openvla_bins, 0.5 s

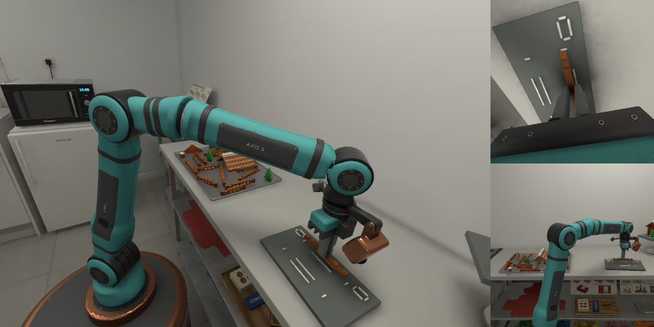R 201 216 554, -5 90 43, 89 -15 43, 11. Camera 473, 5 -91 -42

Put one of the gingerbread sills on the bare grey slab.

128 131 129 128 128 128 1
